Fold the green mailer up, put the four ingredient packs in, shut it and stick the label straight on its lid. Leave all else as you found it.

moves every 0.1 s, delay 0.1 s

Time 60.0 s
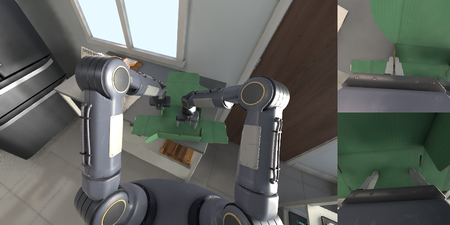C552 R523673361500600500599500489090e560563316 L487658384505594534599499489003e461547314 E508552

L497510472498500501505
L497514473
L498518475
L498521478
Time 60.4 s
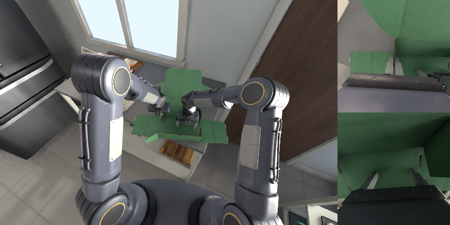C552 R523673361500600500599500490090e560563316 L486660375505593536599499489003e463544310 E508552

L498521482
L499516490
hold
L500506499
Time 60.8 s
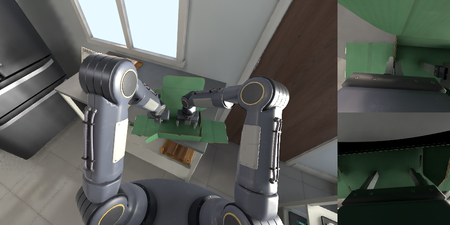C552 R523673362500600500599500489090e560563316 L485665369504594535599500489003e467544310 E508552

hold
R501511499500501500475 L500505500498501500490
R501499499
R501484497
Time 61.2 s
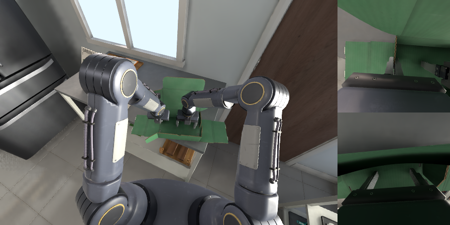C552 R523673362500600501599500490090e560563316 L485665368504594534599500489002e466544310 E508552

R501465488
R502455476500499500500
R506456467
R512465465
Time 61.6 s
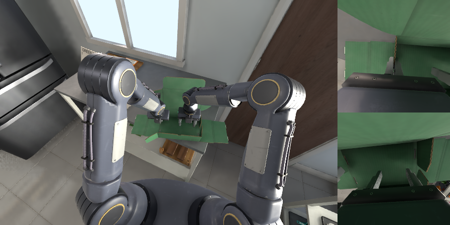C552 R524659355500600501599500490065e564551304 L485665368504594533599500488002e466544309 E508552

R516480470
R518493480
R515502492
R510506502
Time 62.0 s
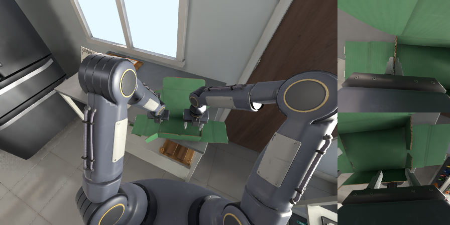C552 R530652345500600501599500489065e568545296 L485665368504594534599500488002e466544310 E508552

R505507508
R501505510
R499504510
R499504509e501508509
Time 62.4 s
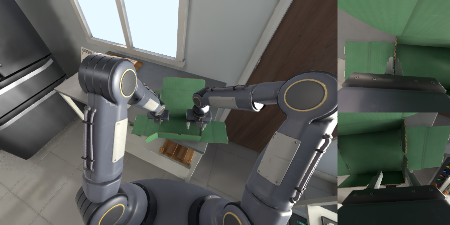C552 R532655347500600500599500489065e569547298 L485665368504594534599500488002e466544309 E508552

R499503505
R501500502
R508491501
R518483502
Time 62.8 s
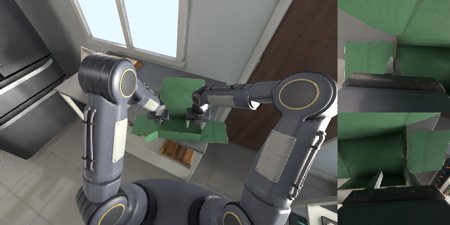C552 R533655350500600500599500490065e570548299 L485665368504594534599500488002e466544309 E508552

R534486504
R548495506
R555501507
R555502506
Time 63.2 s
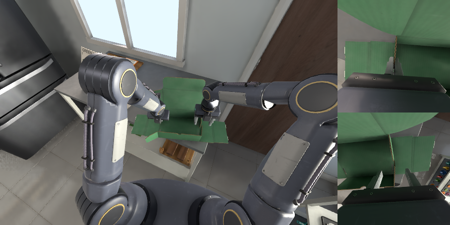C552 R548651352500600500599500490065e578547295 L485665368504594534599500488002e466544309 E508552

R554505504500500502500
R551509502501500504500
R550514500501500506500
R549518499501500508500
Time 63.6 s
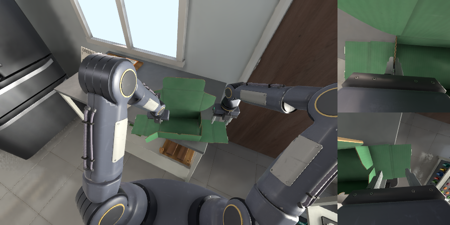C552 R568653354497600500599503490065e586549292 L485665368504594534599500488002e466544309 E508552

R548521498501500509500
R545522497501500509500e534524495
R536523497502500510500
R527526498502500511500
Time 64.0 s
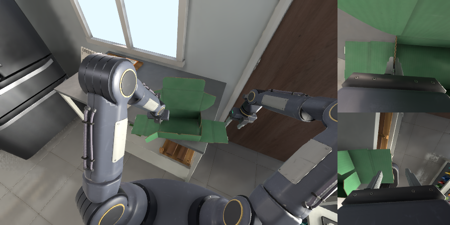C552 R590663353482598502598518490065e603560289 L485665368504594534599500488002e466544309 E508552

R515528499501500511500
R506530499501500511500
R500528499501500507500
R497525499
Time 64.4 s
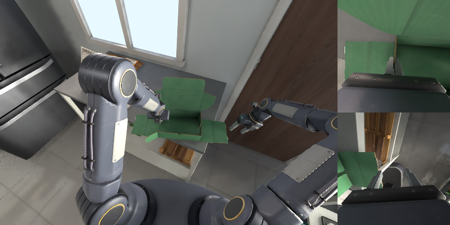C552 R596675353467594503594533490065e611572290 L485665368504594534599500488002e466544309 E508552

R497514500
hold
hold
R499499499
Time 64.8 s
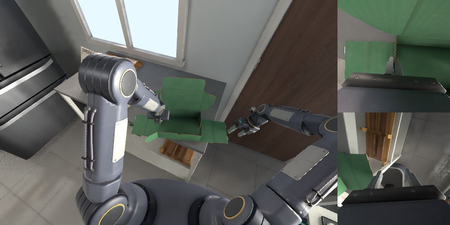C552 R595680353466594504593534490065e612574292 L485665368504594534599500488002e466544309 E508552

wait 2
R491499501
R483498503
R485491502
R492484500
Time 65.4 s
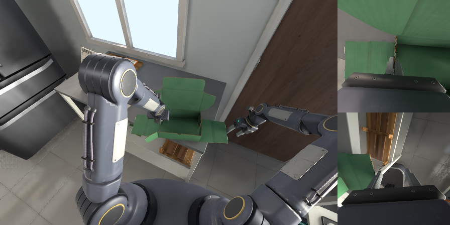C552 R591680354466594504594534490065e610573293 L485665368504594534599500488002e466544309 E508552

R494479500500501501500
R491479500500500503500
R487479501501500504500
R484480501501500505500
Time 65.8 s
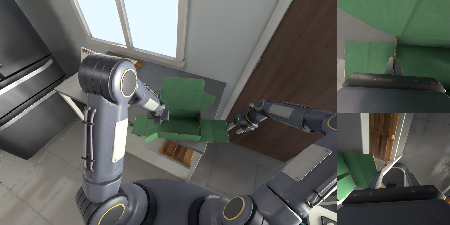C552 R589672354464593504593536490064e609568290 L485665368504594534599500489002e466544309 E508552

R478481502501500506500
R474482502500500508500
R471479503500500506500
R471477503
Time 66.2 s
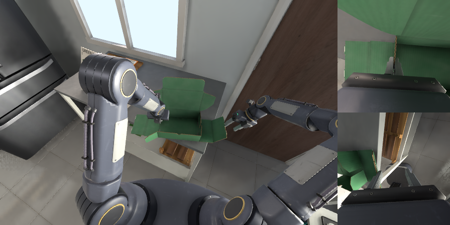C552 R582664355456590505589544490065e608565288 L485665368504594534599500489002e466544309 E508552

R469476503
R468478502
R467480503
R465483503
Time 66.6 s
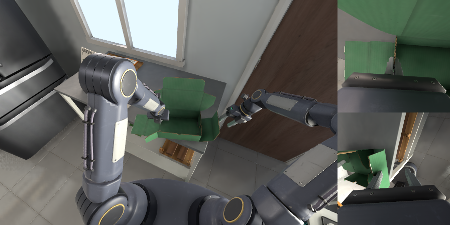C552 R571656356456589505589545490065e604561288 L485665368504594534599500488002e466544309 E508552

R464487504
R462491504e490497507
R462496503e491500510
R463500503e488500512
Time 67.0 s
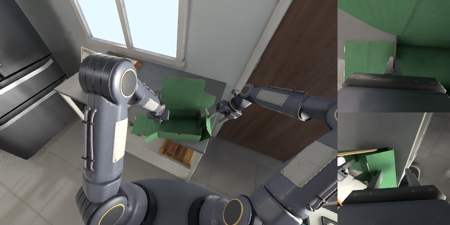C552 R557650358455589505589545490065e599557290 L485665368504594534599500488002e466544309 E508552

R468501503500500497500
R473503502500500493500
R478506502502500490500
R483511501503500488500
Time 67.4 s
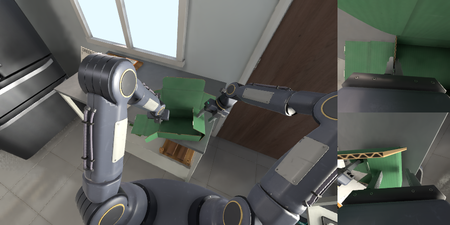C552 R543650359459591505591541490065e592555295 L485665368504594534599500488002e466544309 E508552

R487514501505500487500
R490515501507501487500
R493514500508501486500
R496513499509501486500
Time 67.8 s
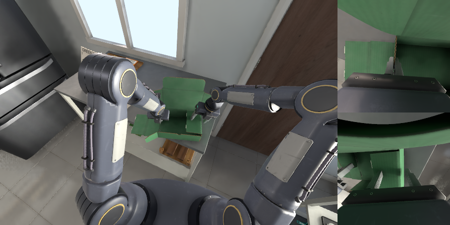C552 R537657360478597513597523491065e578550299 L485665368504594534599500488002e466544309 E508552

R499512499509502487500
R502513499509503488500
R506514499511503489500
R509515499512502490500
